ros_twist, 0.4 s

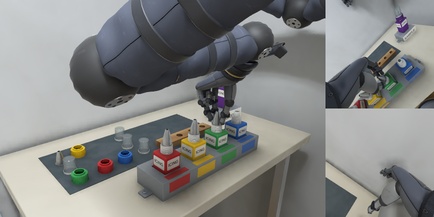R 681 -190 314, 0 0 -100, 100 0 0, 96, tips 15 -12 123, 21 106 124, 4 106 125, -13 107 122, -28 104 102. L 387 -47 118, 0 0 -100, -97 26 0, 17, tips 15 -30 124, 24 -62 125, 6 -63 125, -10 -43 56, -22 -42 51. Camera 21 504 374, 67 -66 -34, -70 -72 0

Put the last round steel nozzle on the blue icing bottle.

right_twist: {linear: {x: 0.000, y: 0.000, z: 0.000}, angular: {x: 0.00, y: 0.00, z: 0.00}}
right_gripper: {position: 0.096}
right_thumb: {thumb_x: 0.000, thumb_y: 0.000, thumb_z: 0.000}
right_index: {index_x: 0.000, index_y: 0.000, index_z: 0.000}
right_middle: {middle_x: 0.000, middle_y: 0.000, middle_z: 0.000}
right_ring: {ring_x: 0.000, ring_y: 0.000, ring_z: 0.000}
right_little: {little_x: 0.000, little_y: 0.000, little_z: 0.000}
left_twist: {linear: {x: 0.053, y: 0.061, z: 0.076}, angular: {x: 0.00, y: 0.00, z: 0.17}}
left_gripper: {position: 0.029}
left_thumb: {thumb_x: 0.000, thumb_y: 0.006, thumb_z: 0.000}
left_index: {index_x: 0.000, index_y: -0.010, index_z: 0.000}
left_middle: {middle_x: 0.000, middle_y: -0.010, middle_z: 0.000}
left_ring: {ring_x: 0.001, ring_y: 0.003, ring_z: 0.013}
left_little: {little_x: 0.000, little_y: 0.003, little_z: 0.011}
